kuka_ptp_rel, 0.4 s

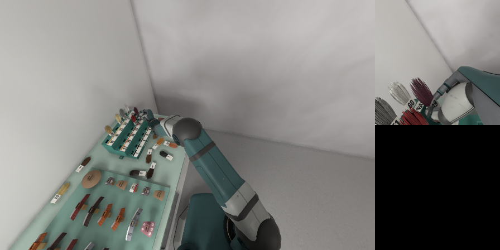R joints -52 60 80 -39 81, 525 654 107, 0 97 -24, 100 0 1, 10, tips 15 30 124, 15 64 125, 7 45 62. Torso joints 478. Base. Head 13 50. Camera 15 191 715, 63 15 -77, 23 -97 0

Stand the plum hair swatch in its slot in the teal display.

PTP_REL {A1 -0.04, A2 1.04, A3 -0.73, A4 0.10, A5 0.31}
GRIP(0.0)
